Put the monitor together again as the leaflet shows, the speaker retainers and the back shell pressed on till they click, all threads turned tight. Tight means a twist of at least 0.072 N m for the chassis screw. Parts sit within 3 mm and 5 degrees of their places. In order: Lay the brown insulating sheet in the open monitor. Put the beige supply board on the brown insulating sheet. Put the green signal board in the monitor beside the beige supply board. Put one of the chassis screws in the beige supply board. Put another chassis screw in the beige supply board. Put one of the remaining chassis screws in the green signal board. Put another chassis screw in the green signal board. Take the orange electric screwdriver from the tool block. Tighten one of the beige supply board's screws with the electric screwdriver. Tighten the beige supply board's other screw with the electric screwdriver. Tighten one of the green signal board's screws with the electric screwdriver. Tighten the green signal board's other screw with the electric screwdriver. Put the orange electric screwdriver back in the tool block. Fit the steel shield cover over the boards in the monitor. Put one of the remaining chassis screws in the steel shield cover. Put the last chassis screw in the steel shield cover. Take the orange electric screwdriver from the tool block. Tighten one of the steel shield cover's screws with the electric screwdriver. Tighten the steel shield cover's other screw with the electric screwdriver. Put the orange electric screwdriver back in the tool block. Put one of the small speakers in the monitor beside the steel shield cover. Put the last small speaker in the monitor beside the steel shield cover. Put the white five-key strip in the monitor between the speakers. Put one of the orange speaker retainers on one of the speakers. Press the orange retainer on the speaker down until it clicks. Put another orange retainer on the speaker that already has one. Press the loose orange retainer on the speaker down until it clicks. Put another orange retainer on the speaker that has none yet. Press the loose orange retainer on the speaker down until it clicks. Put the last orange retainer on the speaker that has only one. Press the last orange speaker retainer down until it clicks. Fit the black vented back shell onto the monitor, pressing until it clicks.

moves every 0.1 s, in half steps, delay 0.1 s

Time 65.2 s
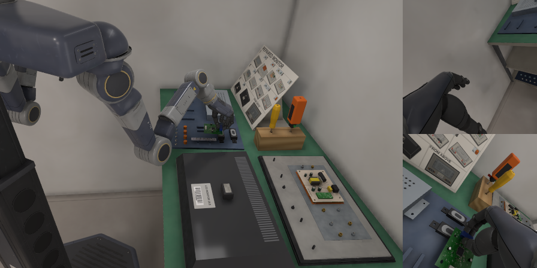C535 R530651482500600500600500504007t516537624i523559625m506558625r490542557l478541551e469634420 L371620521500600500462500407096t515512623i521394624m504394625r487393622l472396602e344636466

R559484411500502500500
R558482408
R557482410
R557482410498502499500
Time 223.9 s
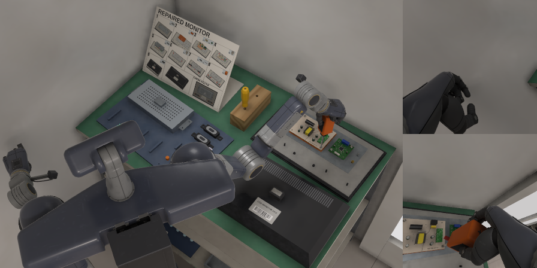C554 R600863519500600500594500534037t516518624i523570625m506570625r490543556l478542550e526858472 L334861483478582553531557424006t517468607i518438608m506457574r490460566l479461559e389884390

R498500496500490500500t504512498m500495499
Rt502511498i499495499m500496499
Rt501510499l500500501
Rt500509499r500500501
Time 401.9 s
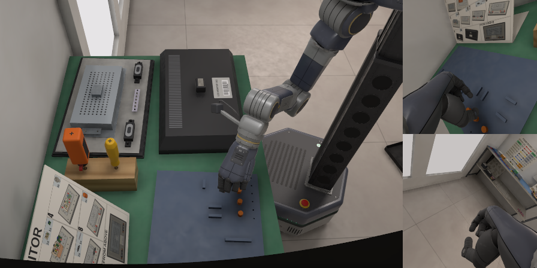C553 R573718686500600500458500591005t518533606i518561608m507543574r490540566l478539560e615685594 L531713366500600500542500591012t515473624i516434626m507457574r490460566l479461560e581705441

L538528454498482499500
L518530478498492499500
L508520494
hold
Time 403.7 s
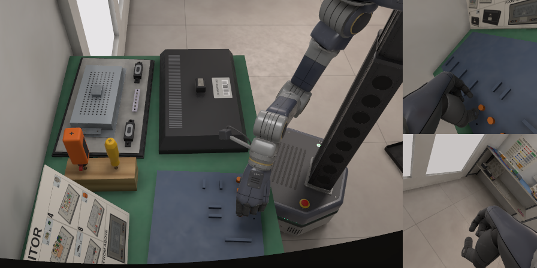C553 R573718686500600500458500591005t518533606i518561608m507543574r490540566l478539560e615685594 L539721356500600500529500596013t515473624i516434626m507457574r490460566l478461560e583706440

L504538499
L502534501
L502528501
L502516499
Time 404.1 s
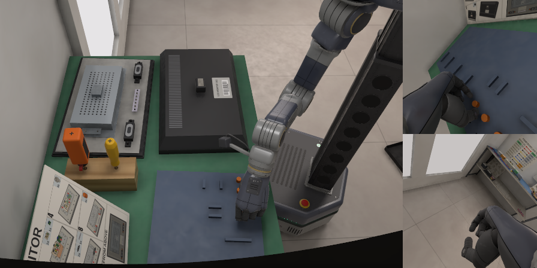C553 R573718686500600500458500591005t518533606i518561608m507543574r490540566l478539560e615685594 L540729357500600501529500596013t515473624i516434626m507457574r490460566l478461560e586707442

hold
hold
Lt500496500i500504500
Lt500495500i500505500
Li500505500
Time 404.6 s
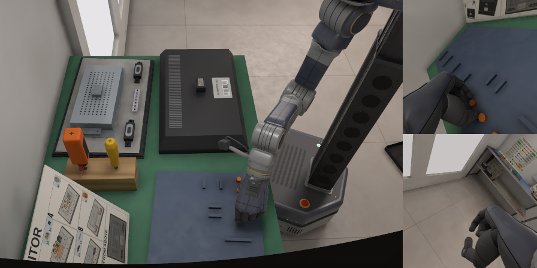C553 R573718686500600500458500591005t518533606i518561608m507543574r490540566l478539560e615685594 L540732357500600500529500596012t515472624i516434626m507457574r490460566l478461560e587707443

Lt500496500i500506500
Lt500496500i500506500
Li501506500
Lt500499500i501503499
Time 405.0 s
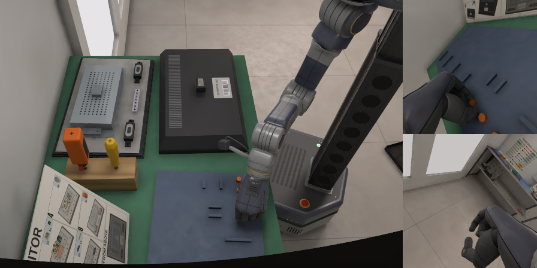C553 R573718686500600500458500591005t518533606i518561608m507543574r490540566l478539560e615685594 L540731357500600500529500596003t515467624i516441626m507457574r490460566l478461560e587707443

Lt500496499i501505498m500500498r500500498l500500498
Lm500500497r500500497
Lt500493498i500506498m500500497l501500497
Lm500500497r500500497
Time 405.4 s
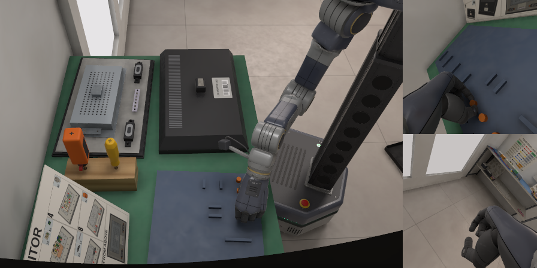C553 R573718686500600500458500591005t518533606i518561608m507543574r490540566l478539560e615685594 L540731357500600500529500596003t515467625i516442626m507457573r490460564l478460558e587707443

hold
Lt501495499i501506499m500500497r500499498l500499498
L502498501
L500484500
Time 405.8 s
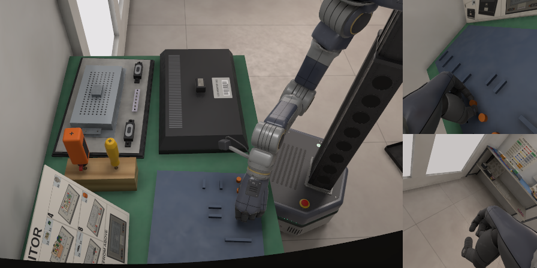C553 R573718686500600500458500591005t518533606i518561608m507543574r490540566l478539560e615685594 L540731357500600500529500596002t515466624i516442626m507457570r490460562l479460556e587707443

L499468502
L494454515500506500500
L485450533500514500500
L472448557500522500500
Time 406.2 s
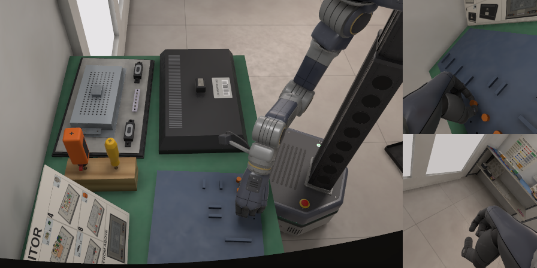C553 R573718686500600500458500591005t518533606i518561608m507543574r490540566l478539560e615685594 L539725358500600500530500595002t515467625i516443626m507457568r490459561l479459555e586706442

L462450577500530500500
L456452585500534500500
L454456585502536501500
L444460582502536501500
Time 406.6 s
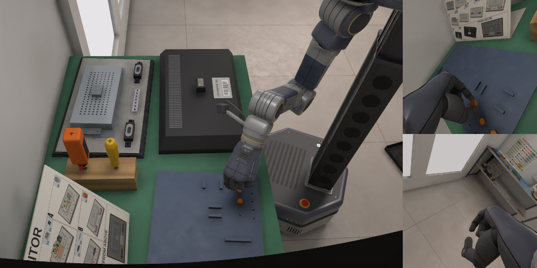C553 R573718686500600500458500591005t518533606i518561608m507543574r490540566l478539560e615685594 L531714373500600499549501587002t515467625i516443626m507457568r490459561l479459555e587707444

L436466580502536501500
L427476575502536501500
L420484571500536500500
L415492566500536500500
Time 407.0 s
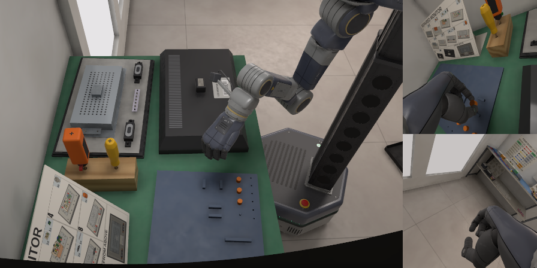C553 R573718686500600500458500591005t518533606i518561608m507543574r490540566l478539560e615685594 L517707391500600500571500571002t515467625i516443626m507457568r490459561l479459555e583706444

L411498558500534500500e463488490
L407506551502534501500
L405514542502536501500
L403524535501536502500
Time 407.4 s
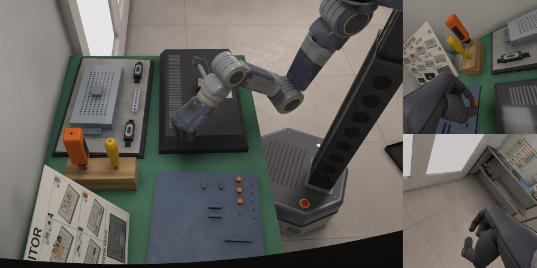C553 R573718686500600500458500591005t518533606i518561608m507543574r490540566l478539560e615685594 L498707405501600500587499550002t515467625i516443626m507457568r490459561l479459555e575703442

L401530527499536502500
L402538518499534502500
L404544511499534502500
L408544504501532502500
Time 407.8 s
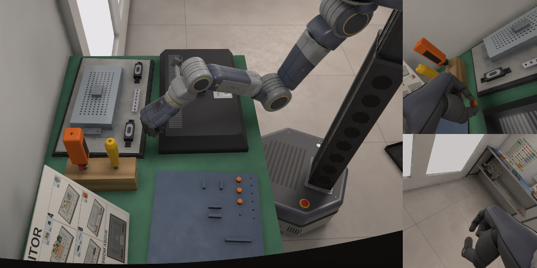C553 R573718686500600500458500591005t518533606i518561608m507543574r490540566l478539560e615685594 L476713411501600500597499525002t515467625i516443626m507457568r490459561l479459555e565698440

L416540502501528502500
L437532501499522504500
L459522499499516504500
L482510497
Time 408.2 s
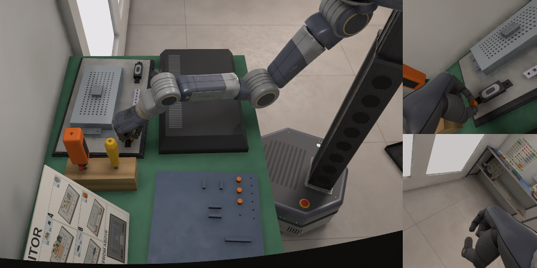C553 R572718686500600500458500591005t518533606i518561608m507543574r490540566l478539560e615685593 L458722413501600500600499503002t515467625i516443626m507457568r490459561l479459555e554691436

L497502497
L502500499
hold
hold
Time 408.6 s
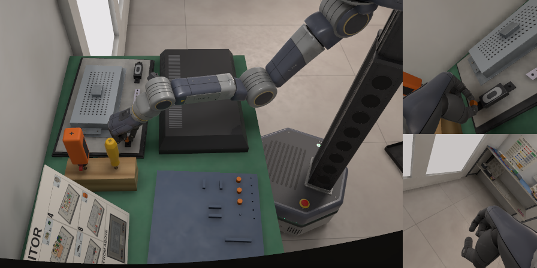C553 R573718686500600500458500591005t518533606i518561608m507543574r490540566l478539560e615686593 L455723413500600500600500500002t515467625i516443626m507457568r490459561l479459555e552689435

L502502499
L502506499
L502508501
L500510500
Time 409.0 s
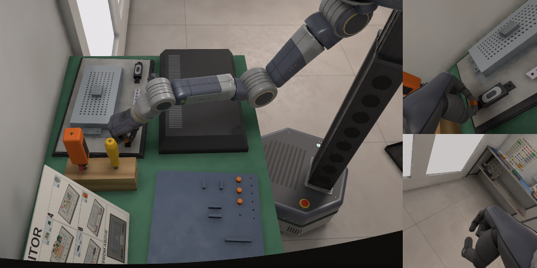C553 R573718686500600500458500591005t518533606i518561608m507543574r490540566l478539560e615686593 L456725413500600500600500500002t515467625i516443626m507457568r490459561l479459555e553690435

L500510500
L502508499
L502508499
L502510499
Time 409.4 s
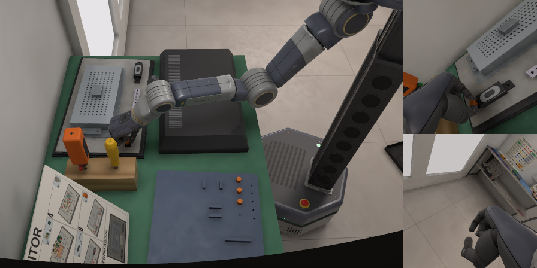C553 R573718686500600500458500591005t518533606i518561608m507543574r490540566l478539560e615685593 L455727413500600500600500500002t515467625i516443626m507457568r490459561l479459555e553690436

L502508499
hold
hold
hold
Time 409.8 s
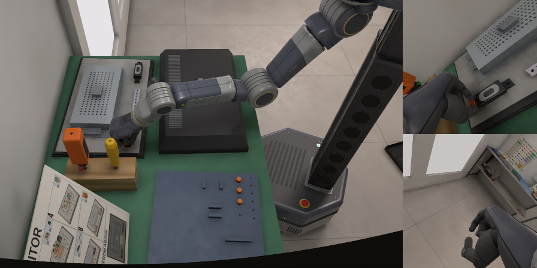C553 R573718686500600500458500591005t518533606i518561608m507543574r490540566l478539560e615685593 L455728413500600500600500500002t515467625i516443626m507457568r490459561l479459555e553690436

Lt501497499i500503499
Lt501500500i500501500
Lt500502500i500498500
Lt500503500i500497500
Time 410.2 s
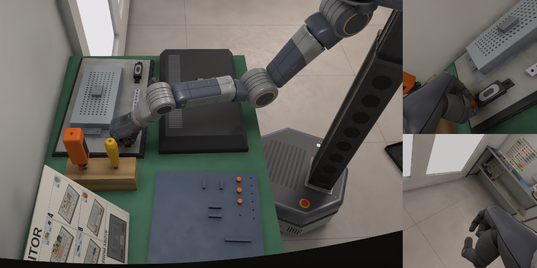C553 R573718686500600500458500591005t518533606i518561608m507543574r490540566l478539560e615685593 L455728413500600500600500500003t516468625i516442626m507457568r490459561l479459555e553690436

Lt500504500i500496500
Lt500506500i499492500m500500502r500500501l500500501
Lt499502500r500500502l500501502
Li499496499m500500502r500501503l500502503
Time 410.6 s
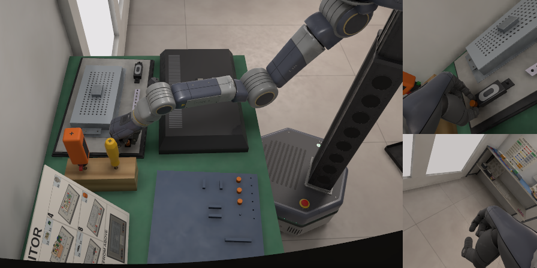C553 R573718686500600500458500591005t518533606i518561608m507543574r490540566l478539560e615685593 L455728413500600500600500500011t515473625i515436626m507457569r490459561l478459555e553690436

Lm500500502r500501503l501501503
Lt500499500m500500502r500500502l500500502
L500494500i500501500m500500502r500500502l500500502
L502486501m499500502l500500501
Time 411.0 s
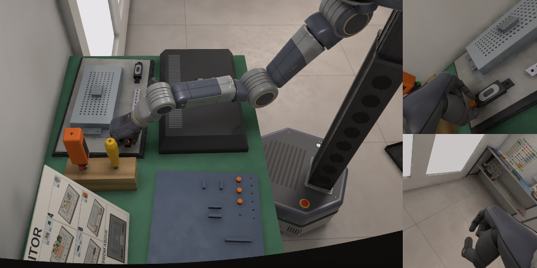C553 R573718686500600500458500591005t518533606i518561608m507543574r490540566l478539560e615685593 L455728413500600500600500500012t515472625i515434625m507457572r490460565l479461559e553690436

L502480499m499500502
L504480499
L504482499
hold
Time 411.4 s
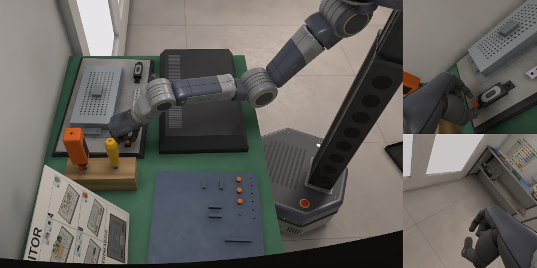C553 R573718686500600500458500591005t518533606i518561608m507543574r490540566l478539560e615685593 L456724413500600500600500500011t515472625i515435626m506457574r490460566l478461559e553690436

hold
Lt500495500i500505500
Lt500494500
Lt500494500i500506500
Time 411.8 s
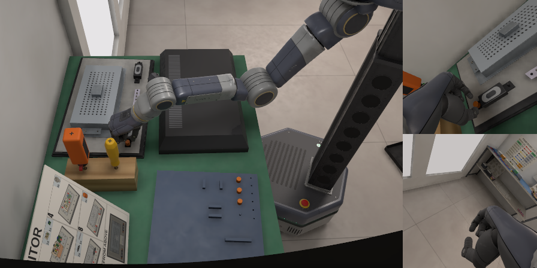C553 R573718686500600500458500591005t518533606i518561608m507543574r490540566l478539560e615685593 L456724413500600500600500500008t515470625i515437626m506457574r490460566l479461559e553690436

Lt500494500i501506500
Lt500494500i501506500
Lt500494500i501506500
Lt500494500i501506500
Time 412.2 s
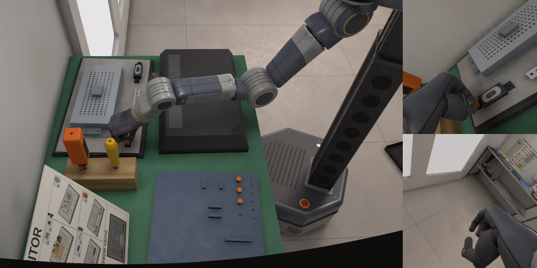C553 R573718686500600500458500591005t518533606i518561608m507543574r490540566l478539560e615685593 L456724413500600500600500500000t515462625i516444626m506457574r490460566l479461559e553690436

Lt501495498i501506498
L502500499t502484494i503516494m500500498r500500498l500500498
L502506499t502481492i503519492m501500497r500500497l501500497
L502512499t501490497i501510497l501499497
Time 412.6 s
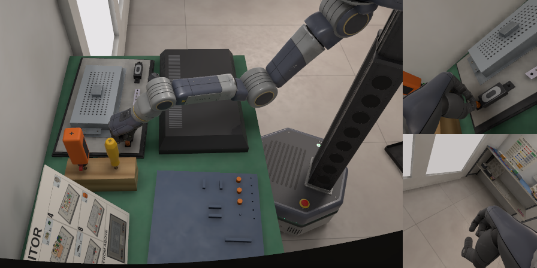C553 R573718686500600500458500591005t518533606i518561608m507543574r490540566l478539560e615685593 L456724413500600500600500500000t515458624i518448625m506457573r490460565l478461558e553690436

L502514499t500497499i499503499m500500497r500500497l501499497
L502514499m500500497r500500497
L502516499t501492497i501508497m500500497r500499498l500500498
L502520499502500499500t501490497i501509497
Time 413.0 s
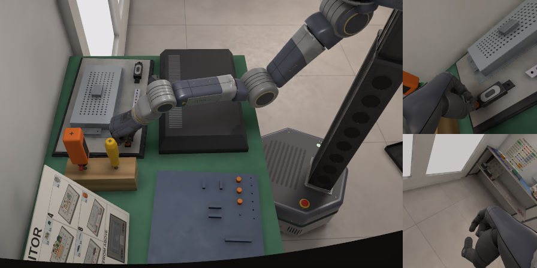C553 R573718686500600500458500591005t518533606i518561608m507543574r490540566l478539560e615685593 L456726413499600500600501500000t515459624i517448626m506457569r490460561l479460555e553690436

Lt501489496i501510496l500500501
Lt502487496i501512495l500500501
Lt502486495i502513495m500500501
L504520499t502485495
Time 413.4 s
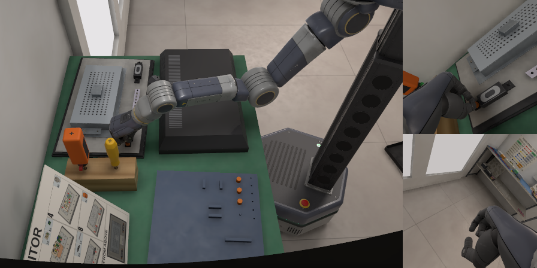C553 R573719686500600500458500591005t518533606i518561608m507543574r490540566l478539560e615685594 L456726413499600500600501500000t514459624i517449625m507457568r490459561l479460555e553690435

Lt503484494i503515494
Lt502483494i502516493m500500499l500500499
L504516501t502482493i500517492
L504502501t502481493i499517492r499499499
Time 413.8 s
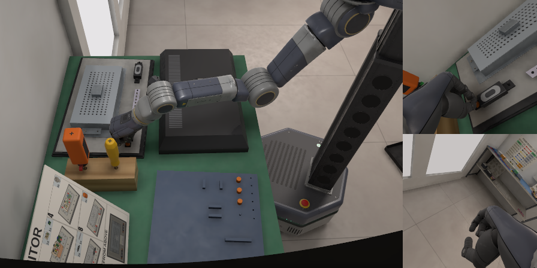C553 R573718686500600500458500591005t518533606i518561608m507543574r490540566l478539560e615685594 L456726413499600501600501500000t514458624i520450626m507457568r490459561l478460555e553690435

L507486496t504481492
L518468488500494500500t503489495i501512494m500500501r500500501l501500501
L533456480500486500500t503504499i500496499m500500504r500502503l500500503
L556462470500476500500t502514501i498484501m500500506r500501505
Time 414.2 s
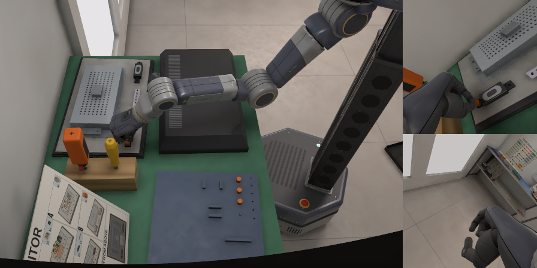C553 R572718686500600500458500591005t518533606i518561608m507543574r490540566l478539560e615686594 L458722412500600500600500503000t513458624i517449625m507457568r490459561l479460555e554691436

L573474462500468500500t502515501i498485501m500500505r500501505l500500503
L581486456501466498500r500500502
L582492452501464498500t500505500r500500501
L582496452501464498500l500500501
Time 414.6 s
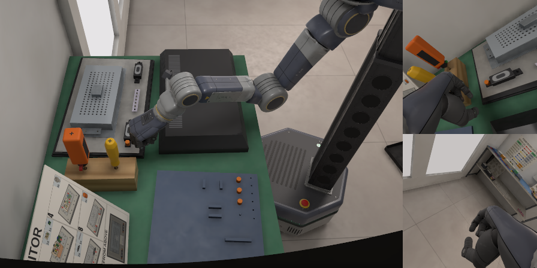C553 R573718686500600500458500591005t518533606i518561608m507543574r490540566l478539560e615686593 L473717403499600500596500526012t515472625i515434626m507457574r490460565l478460558e562696437

L584498453501464498500
L584498453501464498500
L584500453500464500500l501501501
L584500453500464500500
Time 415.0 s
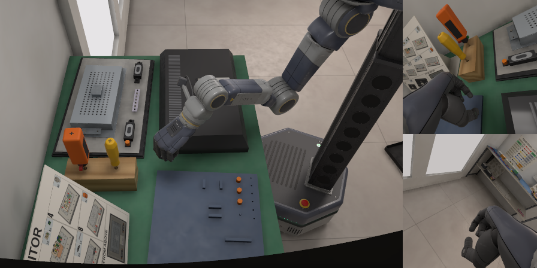C553 R573718686500600500458500591005t518533606i518561608m507543574r490540566l478539560e615685594 L491716393499600501586500552013t515473624i515434626m507457574r490460566l478460559e571702439

L584500453501464498500
L584500453499464498500
L582502452498464499500
L582500452500464500500
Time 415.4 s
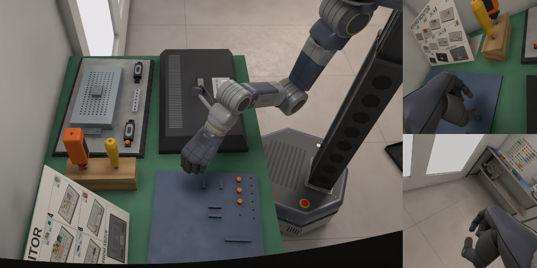C553 R573718686500600500458500591005t518533606i518561608m507543574r490540566l478539560e615685594 L509716383500600500568500573013t515473624i515434626m507457574r490460566l479461560e579705442

L584500453501464498500
L583502454501464498500
L583500454500464500500
L579500455500466500500
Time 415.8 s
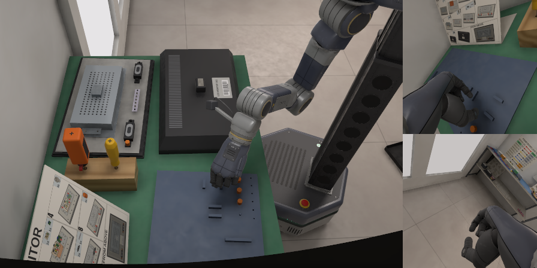C553 R573718686500600500458500591005t518533606i518561608m507543574r490540566l478539560e615685594 L527717373500600500546500589013t515473624i515434626m507457574r490460566l479461560e585706443

L569504459501470498500
L547516473501482498500
L522524487500492500500
L507518496
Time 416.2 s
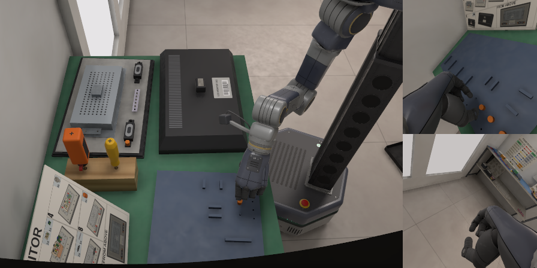C553 R573718686500600500458500591005t518533606i518561608m507543574r490540566l478539560e615685594 L540719366500600500529500596013t515473624i515434626m507457574r490460566l479461560e588707444

hold
hold
hold
L501516498
L501532498
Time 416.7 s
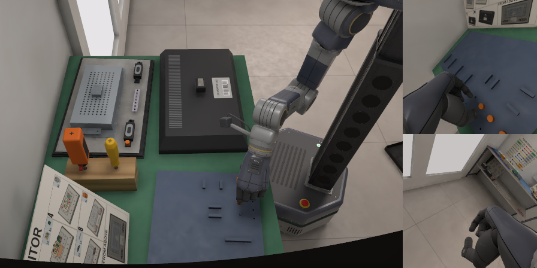C553 R573718686500600500458500591005t518533606i518561608m507543574r490540566l478539560e615685594 L540720366500600500529500596013t515473624i515434626m507457574r490460566l479461560e589707445

L501538498
L501536498
L502534499
L502528499
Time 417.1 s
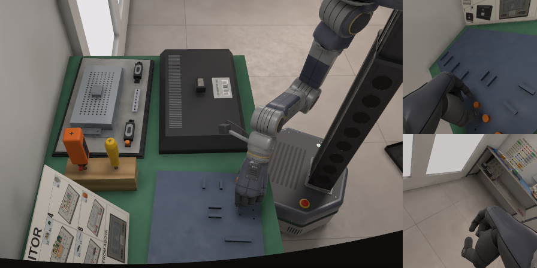C553 R573718686500600500458500591005t518533606i518561608m507543574r490540566l478539560e615685594 L540728366500600500529500596013t515473624i515434626m507457574r490460566l479461560e592707446

L502518501
hold
hold
Lt500495500i500506500
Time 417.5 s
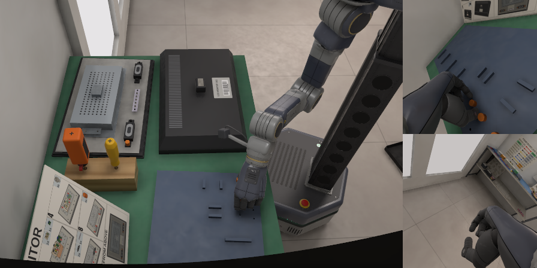C553 R573718686500600500458500591005t518533606i518561608m507543574r490540566l478539560e615685594 L540732366500600500529500596013t515473624i515434626m507457574r490460566l479461560e594708447

Li500507500
Lt500495500i500507500
Lt500495500i501508499
Lt500496500i501507500
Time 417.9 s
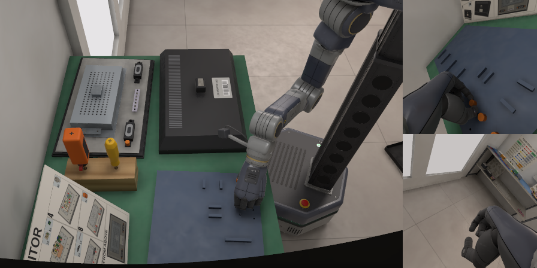C553 R573718686500600500458500591005t518533606i518561608m507543574r490540566l478539560e615685594 L540732366500600500529500596004t515468624i515440626m507457574r490460566l479461560e594708447

Lt500498500i500502499
Lt500496499i501506498m500500499r500500499l500500499
Lm500500497r500500498l500500498
Lt500494498i501508498r500500497l500500497
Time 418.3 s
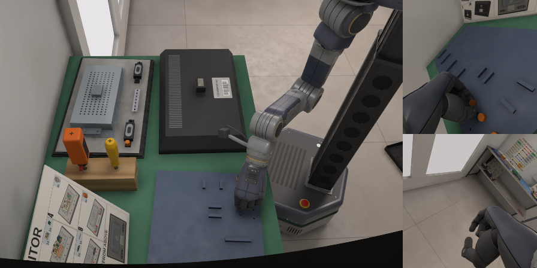C553 R573718686500600500458500591005t518533606i518561608m507543574r490540566l478539560e615685594 L540732366500600500529500596002t515467625i516442626m507457574r490460565l479461559e594708447

Lm500500497r500500497
Lm500500497l500499498
Lt501495499r500499498l500499498
hold
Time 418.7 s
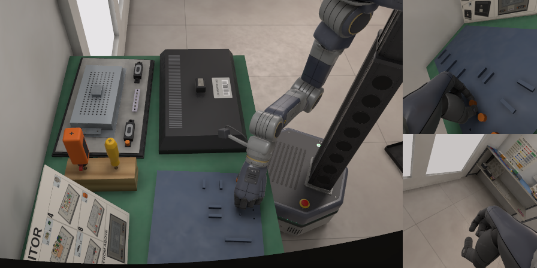C553 R573718686500600500458500591005t518533606i518561608m507543574r490540566l478539560e615685594 L540732366500600500529500596002t515466624i516442626m507456570r490460562l478460556e594708447

L502498499
L502484499
L500466500
L489454509500506500500
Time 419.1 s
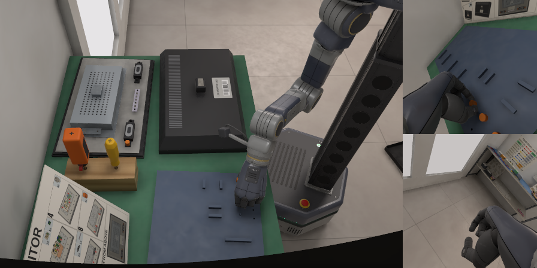C553 R573718686500600500458500591005t518533606i518561608m507543574r490540566l478539560e615685594 L540729366500600500529500596002t515467625i516443626m507456569r490459561l478460555e594708447

L474448520500512500500
L453448537500522500500
L436450551500530500500
L425462560500534500500
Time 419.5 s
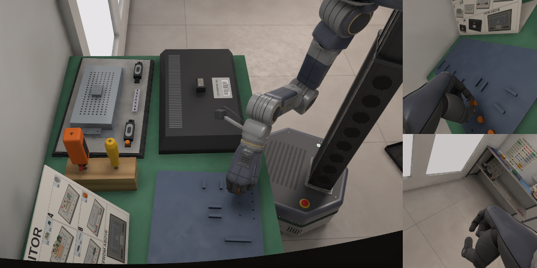C553 R573718686500600500458500591005t518533606i518561608m507543574r490540566l478539560e615685594 L532718372500600500540500591002t515467625i516443626m507456569r490459561l478460555e589707445

L422476566500536500500
L419488567500536500500
L419494567502536501500
L417496566502536501500
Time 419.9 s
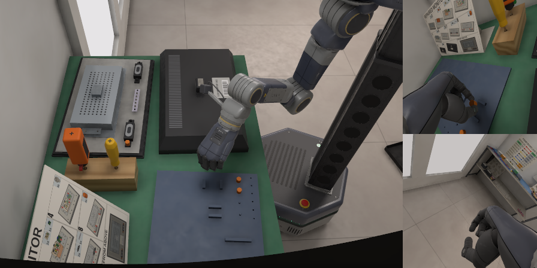C553 R573718686500600500458500591005t518533606i518561608m507543574r490540566l478539560e615685594 L515714386500600499563500578002t515467625i516443626m507456569r490459561l478460555e584706444

L417498566500534500500e474492491
L417500566500534500500
L420500565502534501500
L419498569501534502500
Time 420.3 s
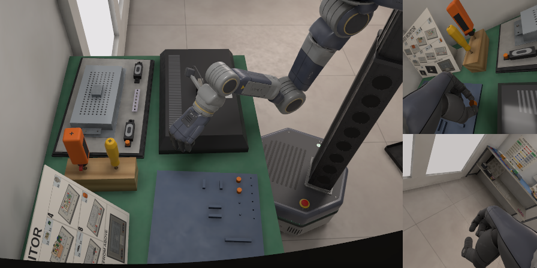C553 R573718686500600500458500591005t518533606i518561608m507543574r490540566l478539560e615685594 L496714401501600500581500558002t515467625i516443626m507456569r490459561l478460555e578704443

L419498567499534502500
L419502567499536502500
L419506567502536501500
L419514567502534501500
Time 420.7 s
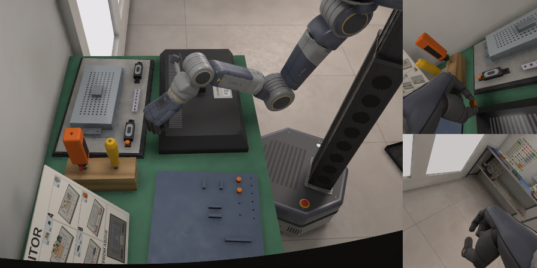C553 R573718686500600500458500591005t518533606i518561608m507543574r490540566l478539560e615685594 L478714416501600499594500535002t515467625i516443626m507457569r490459561l478460555e569701442

L420520563501534502500
L428530559499534502500
L436534553499530502500
L454530539501524502500
